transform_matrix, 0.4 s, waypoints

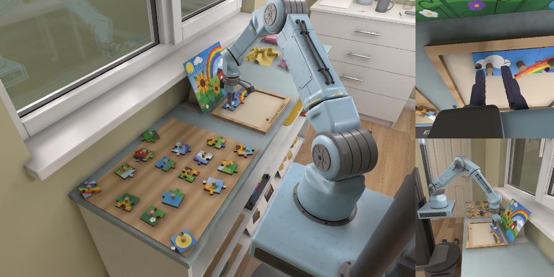R 531 -352 846, 1 -1 -100, 12 -99 1, 25. Base. Camera 72 604 1504, 40 -67 -63, -86 -51 0
matrix: 0.992 0.125 0.007 0.531 0.125 -0.992 -0.007 -0.352 0.006 0.008 -1.000 0.846; gripper: 0.025
base: 0.000 0.000 0.000

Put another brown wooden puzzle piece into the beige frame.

matrix: 0.980 0.199 0.008 0.521 0.199 -0.980 -0.007 -0.320 0.007 0.009 -1.000 0.876
